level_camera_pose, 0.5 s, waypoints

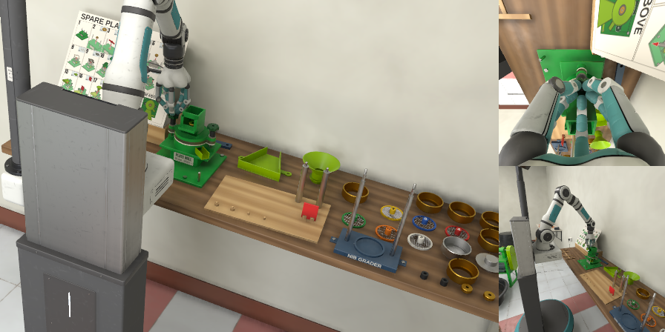R -121 951 1797, 6 100 -2, 96 -5 27, 14, tips 0 -15 147, 14 -4 147, 9 12 147, -9 12 146, -15 -5 147. Base. Camera 1119, 7 53 84, 99 -13 0
R470738699506600498596495527014t500500500i500500500m500500500r500500500l500500500 B500500500

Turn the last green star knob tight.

R470738699506600498526501597015r500499500l501500500
